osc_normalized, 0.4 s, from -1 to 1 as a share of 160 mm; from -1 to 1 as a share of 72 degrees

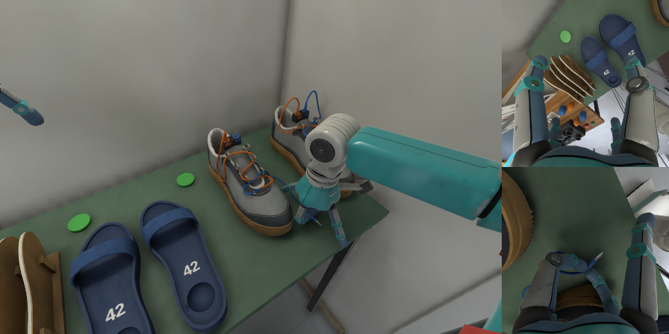R 310 -332 11, 0 1 -100, -8 100 1, 1, tips 0 -6 112, 87 0 116, 0 8 112, -90 0 114. L 479 88 312, 0 0 -100, 0 -100 0, 126, tips 0 73 123, 73 0 123, 0 -73 123, -73 0 123. Base. Head -36 44. Camera 142 -48 462, 58 -42 -70, -59 -81 0

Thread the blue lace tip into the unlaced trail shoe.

[0.052, 0.000, 0.423, -0.003, -0.072, 0.005, 1.00, 0.000, 0.000, 0.000, 0.000, 0.000, 0.000, 0.000, 0.000, 0.000, 0.000, 0.000, 0.000, 0.000, 0.000, 0.000, 0.000, 0.000, 0.000, -1.00, 0.000, 0.000, 0.000, 0.000, 0.000, 0.000, 0.000, 0.000, 0.000, 0.000, 0.000, 0.000, 0.000, 0.000, 0.000, 0.000, 0.000]
